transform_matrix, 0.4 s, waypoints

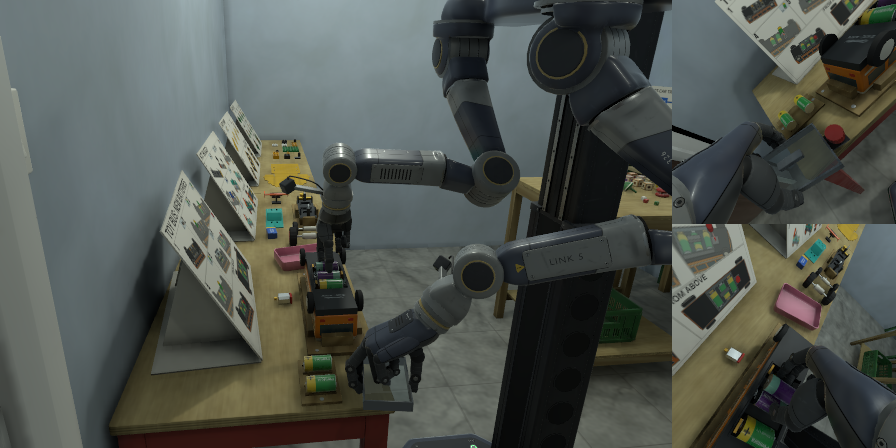R 379 -96 97, 0 33 -94, 0 -94 -33, 35, tips 15 21 124, 24 72 126, 6 70 125, -10 40 66, -21 39 59. L 323 243 46, 0 0 -100, -98 18 0, 68, tips 15 -6 125, 23 -89 126, 6 -89 125, -10 -43 56, -22 -42 51. Base. Camera 496 844 530, -13 -93 -34, -99 13 2
right matrix: 1.000 -0.001 0.002 0.379 -0.001 -0.942 0.335 -0.096 0.001 -0.335 -0.942 0.097; gripper: 0.035; thumb: 0.015 0.021 0.124; index: 0.024 0.072 0.126; middle: 0.006 0.070 0.125; ring: -0.010 0.040 0.066; little: -0.021 0.039 0.059
left matrix: -0.176 -0.984 -0.003 0.323 -0.984 0.176 0.000 0.243 0.000 0.003 -1.000 0.046; gripper: 0.068; thumb: 0.015 -0.006 0.125; index: 0.023 -0.089 0.126; middle: 0.006 -0.089 0.125; ring: -0.010 -0.043 0.056; little: -0.022 -0.042 0.051
base: 0.000 0.000 0.000

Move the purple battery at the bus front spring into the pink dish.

right matrix: 1.000 0.000 0.004 0.379 -0.001 -0.932 0.363 -0.099 0.004 -0.363 -0.932 0.096; gripper: 0.012; thumb: 0.015 0.031 0.124; index: 0.024 0.064 0.125; middle: 0.006 0.067 0.126
left matrix: -0.176 -0.984 -0.003 0.324 -0.984 0.176 0.000 0.243 0.000 0.003 -1.000 0.046; gripper: 0.053; thumb: 0.020 -0.054 0.112; index: 0.020 -0.063 0.123; middle: 0.006 -0.064 0.120; ring: -0.011 -0.042 0.056
base: 0.000 0.000 0.001
